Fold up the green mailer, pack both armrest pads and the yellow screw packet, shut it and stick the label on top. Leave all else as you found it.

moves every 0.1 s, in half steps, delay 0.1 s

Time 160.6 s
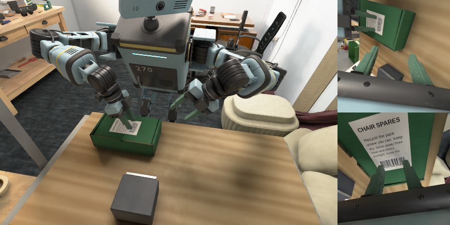C541 R470629377537593494517500599036e385567422 L513604368437577512576564488060e605587407

hold
R500502500
R498480499e500484504
R493452502e496470511
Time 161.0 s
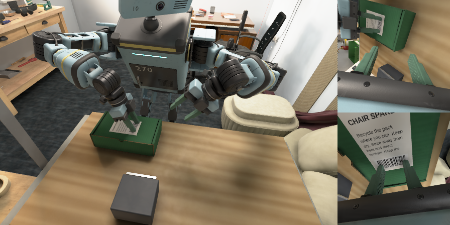C541 R472632377537593494517500599036e387568420 L513604368437577512576564488060e605587407

R474420507e481462523
R450402513e463460535
R427406523e442464551
R414424534e433478558
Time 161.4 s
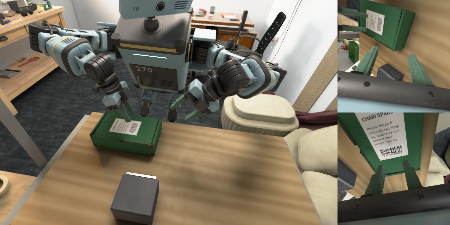C541 R467616378537593494517500599036e382561425 L513604368437577512576564488060e605587407

R408436540e428486567
R409444542500498500500e434490567
R442464527
R479490509
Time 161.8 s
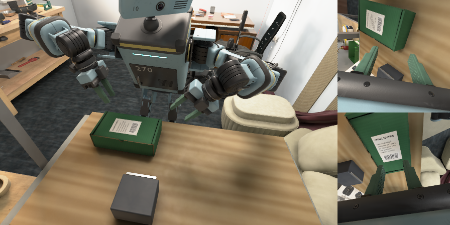C541 R447601386537593493516501599036e367557439 L513604368437577512576564488060e605587407

hold
hold
hold
hold
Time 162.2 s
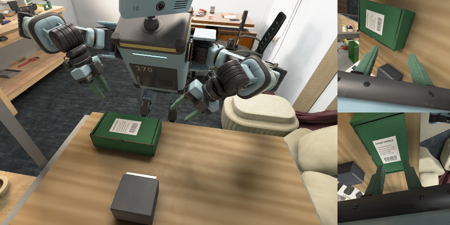C541 R445600387537593494516500599036e366557441 L513604368437577512576564488060e605587407

L499498502
R497502501 L499498502
hold
hold
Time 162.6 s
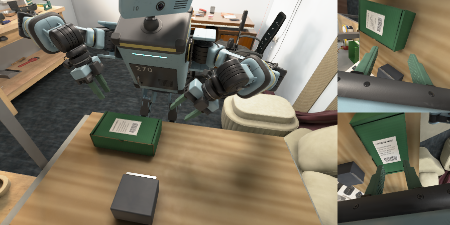C541 R444600387537593494516500599036e365557441 L513604368437577512576564488060e605586407

hold
hold
hold
hold
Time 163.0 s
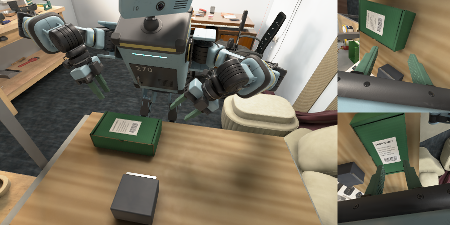C541 R444600387537593494516500599036e365557441 L513604368437577512576564488060e605586407

hold
hold
hold
hold
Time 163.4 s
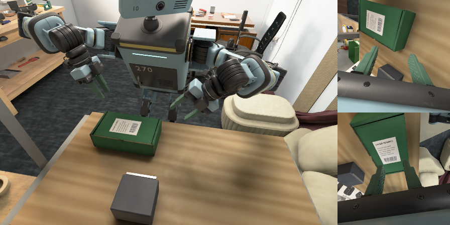C541 R444600388537593494516500599036e365557441 L513604368437577512576564488060e605586407

done
